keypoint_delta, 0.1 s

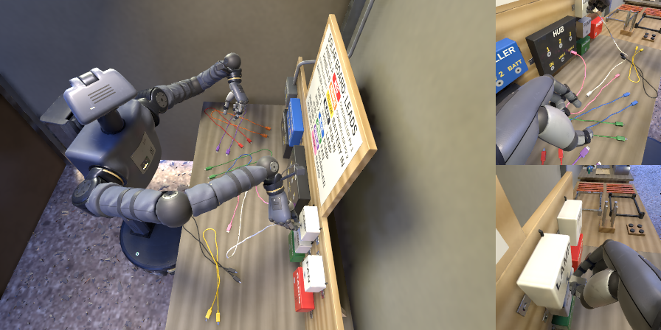R 203 844 340, 58 81 -10, -17 0 -99, 0, tips 15 39 122, 15 61 125, 6 46 62, -10 43 55, -22 42 50. L -37 843 832, -38 82 -43, -75 -1 66, 24, tips 15 -20 125, 16 -74 126, 6 -44 74, -10 -41 66, -21 -39 60. Base. Camera 1116, 4 83 56, 100 -5 0

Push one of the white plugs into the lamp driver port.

R511503506499500495498500495t506526487i506469485m500500500r500499501l500500500 L503502500496499504503499498t500501500i500500500m500500500r500500500l500500500 B500500500
